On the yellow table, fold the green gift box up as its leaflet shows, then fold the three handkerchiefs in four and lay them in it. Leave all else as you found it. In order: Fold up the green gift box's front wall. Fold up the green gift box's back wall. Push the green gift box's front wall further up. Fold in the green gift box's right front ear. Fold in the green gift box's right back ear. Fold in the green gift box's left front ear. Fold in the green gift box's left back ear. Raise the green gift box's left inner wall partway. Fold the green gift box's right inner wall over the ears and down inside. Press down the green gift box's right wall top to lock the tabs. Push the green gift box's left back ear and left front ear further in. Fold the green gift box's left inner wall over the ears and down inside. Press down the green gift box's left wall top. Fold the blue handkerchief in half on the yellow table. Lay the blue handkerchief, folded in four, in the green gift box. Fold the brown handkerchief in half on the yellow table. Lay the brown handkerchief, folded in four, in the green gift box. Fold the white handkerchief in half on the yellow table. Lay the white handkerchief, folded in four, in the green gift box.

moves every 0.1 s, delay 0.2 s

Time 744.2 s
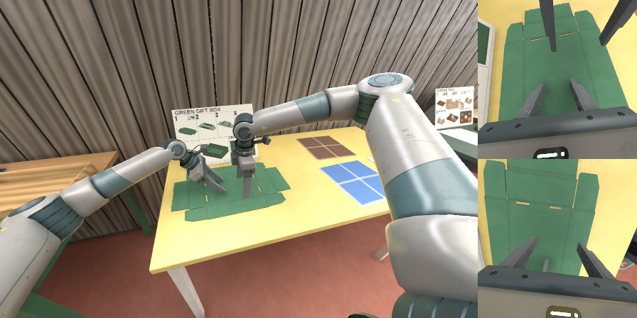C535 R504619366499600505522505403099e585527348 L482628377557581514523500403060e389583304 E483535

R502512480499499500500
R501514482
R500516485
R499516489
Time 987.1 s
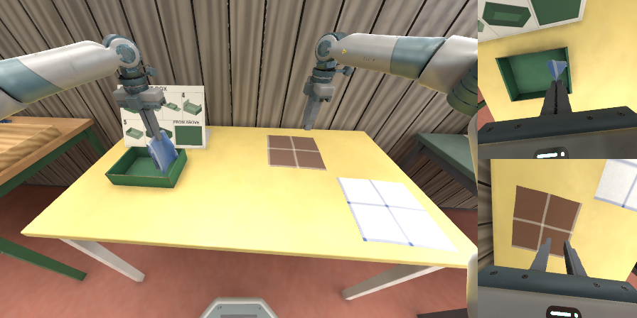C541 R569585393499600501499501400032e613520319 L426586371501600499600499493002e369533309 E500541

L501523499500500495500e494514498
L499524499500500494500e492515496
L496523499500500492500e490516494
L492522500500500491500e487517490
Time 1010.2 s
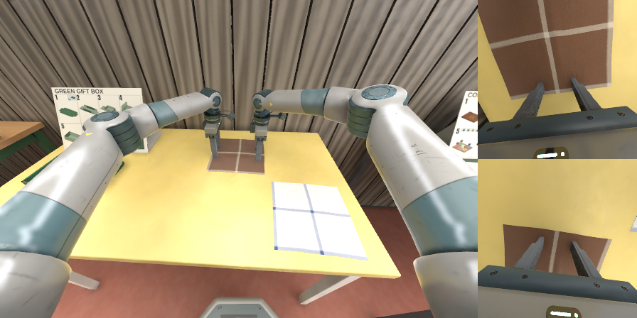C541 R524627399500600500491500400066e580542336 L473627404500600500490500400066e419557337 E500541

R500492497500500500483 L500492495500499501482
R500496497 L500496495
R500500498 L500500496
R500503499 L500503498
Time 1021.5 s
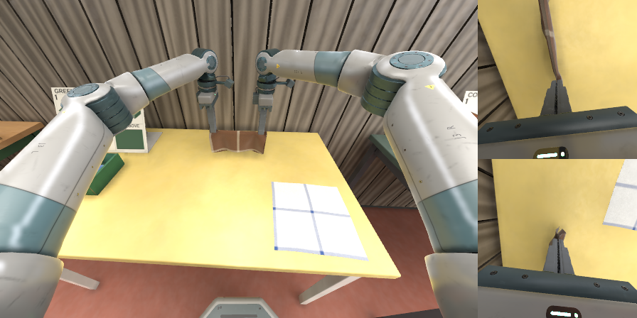C541 R525595398499600500492500400002e581526333 L472596403501600499491499400002e420541336 E500541

R501503498501501499500 L499502498502500501500
R499506497503501498500 L501506497504500501500
R498510496505501498500 L502509496506499501500
R497511495507500498500 L503511495507500500500
R498512494508500499500 L502511493508500499500
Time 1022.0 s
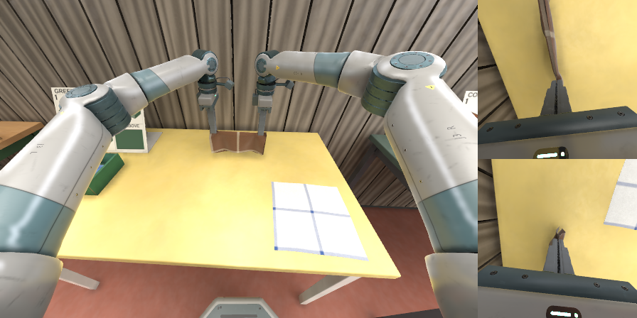C541 R524597398500600503491503400002e581526333 L473597402500600503491503400002e418541336 E500541

R498512491508500500500 L501512490508500499500
R498513488509500500500 L500512487509500499500
R498513486509500500500 L500513485509500499500
R498514484510499499500 L500514484509500499500
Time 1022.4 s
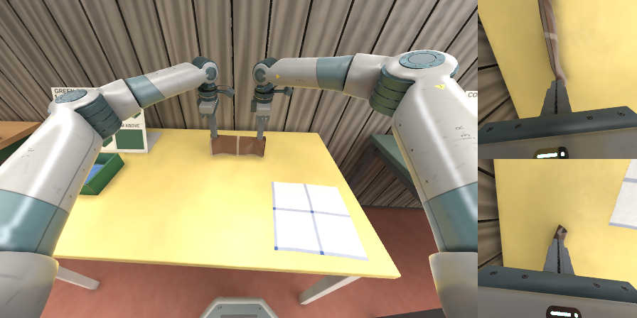C541 R524602396501599512491512401002e586525331 L473601400501599512492512401002e410544334 E500541

R499514483510500499500 L499515483509500499500
R499514483510500500500 L498515484510500499500
R499514483510500500500 L499514483510500499500
R499514483510500500500 L499514484511500498500
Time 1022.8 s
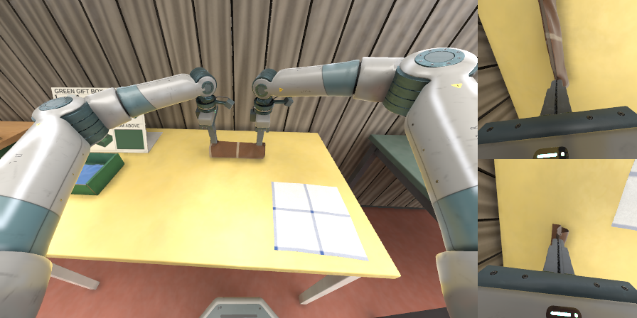C541 R523606391503597523491523403002e591524329 L473606395502597523492523403002e402547332 E500541

R498514484511500499500 L499514484511500498500e479508491
R499514484511500499500e504499498 L499514484511500498500e481509492
R499514484511500499500 L499513484510500499500
R499513483511500499500 L499513483510501499500
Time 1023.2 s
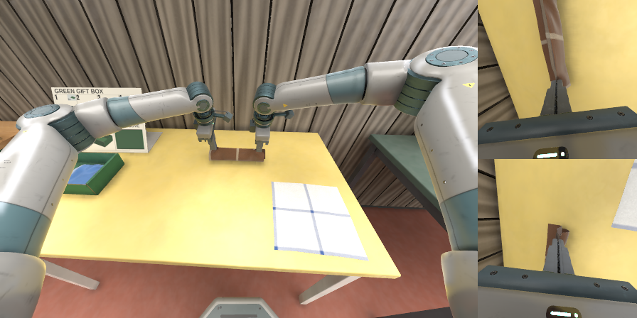C541 R523611386503594534491535407002e594523328 L472611390503594535493535407002e394549329 E500541

R499514482511500499500 L499514482510501499500
R498514482510500499500 L499515482511500499500
R498514482510500499500 L499514482511500499500
R498514482510500499500 L499513482510500499500
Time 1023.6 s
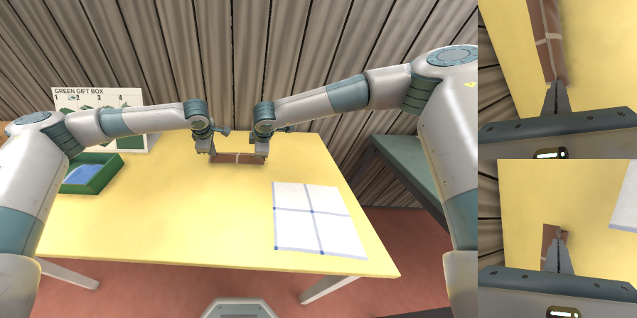C541 R522616381504589546492546412002e595524328 L472616385504589545492545411002e389554326 E500541

R499514482510500499500 L498513482509500499500
R499512482509500500500 L499512482509500499500
R499510482509500500500 L499511482509500499500
R499509483508500499500 L499509483508500500500
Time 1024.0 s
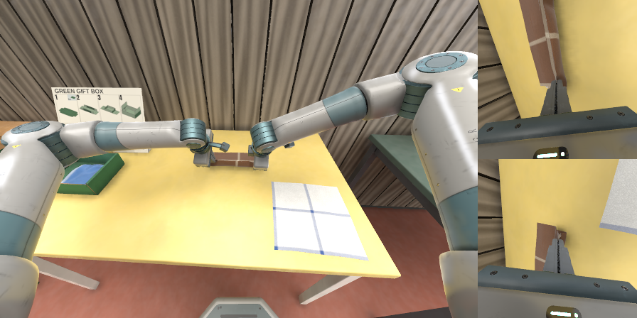C541 R522621376505583555492555417002e594527330 L472620380505583555493555417002e385559324 E500541

R499508483507500499500 L499508484507500500500
R499506485506500499500e492506505 L499506484505500500500
R499504486 L499504486504500500500
R499502490503500500500 L500502490503500500500
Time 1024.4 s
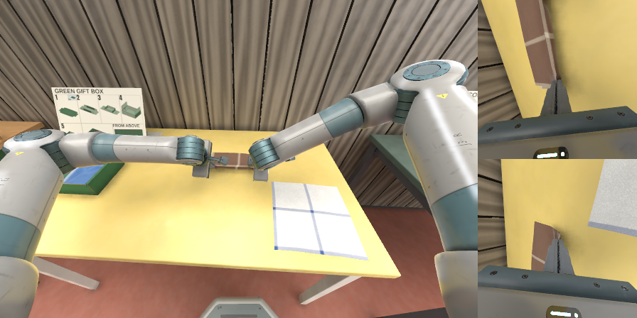C541 R521624371506578562493562422002e592530331 L471624375506579561493562422002e384563323 E500541

hold
hold
hold
hold
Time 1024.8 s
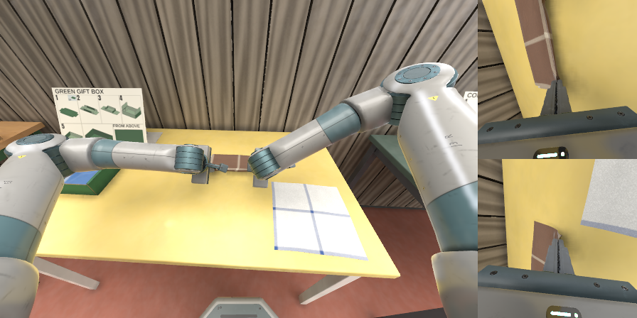C541 R521625368506577564493564424002e591531332 L471625372506577563493564423002e383564322 E500541

R501498500500500500510 L500498500500500500510
R501497502500500500518 L500496502500500500518
R501496504 L501495504
R501495504 L501495503
R500493501 L501494501
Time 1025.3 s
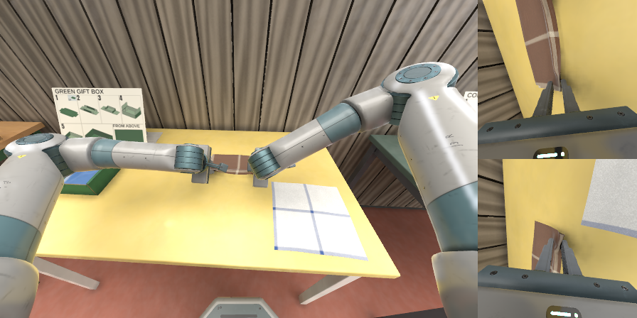C541 R521624369506577564493564423020e591530332 L471624373506577563493564423020e383564323 E500541

R500492497 L500492497
R500489492 L500489492
R500487489 L499486489
R499484486 L499483487
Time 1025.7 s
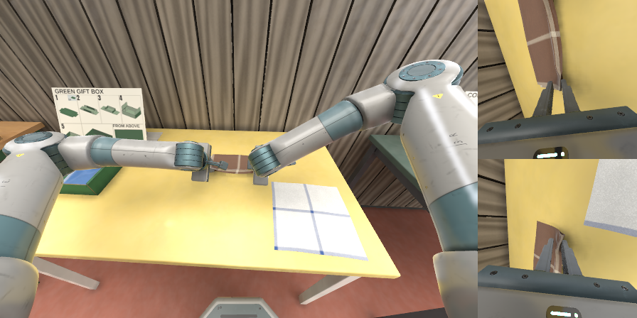C541 R521622369506577564493564423020e591529331 L471622373506577563493564423020e383563323 E500541

R500482486500500500503 L499482486500499499504
R504481490497500500500 L502480490495495497500
R509481495493500500500e515481489 L505479494490491495506
R514480500489500501503e522478484 L508478498485487494500
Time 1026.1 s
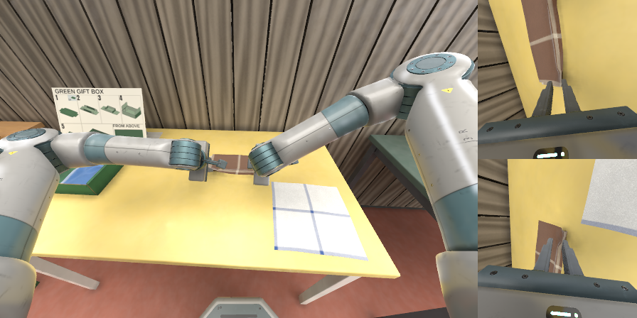C541 R521617365506577563493564423023e592525330 L471617369506578563495563422024e383560322 E500541

R517478503487500501506 L509480500484486493503
R520476504485500502500 L510483500484485493500
R522475505484499502500 L510487501485484493500
R525474507485499502500e522492485 L510490502487482493500e519491510
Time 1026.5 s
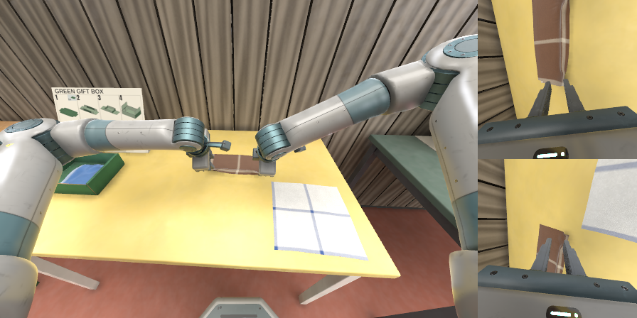C541 R526610366505585553492553415029e600518324 L473610369504587550512549414031e387555325 E500541

R528474508485499502503e529491481 L510493504489480494505
R531475510486500502500 L510495505490479495500
R533475512487500502500 L510496506491478496500
R535475514487500501500 L511496506491478496500
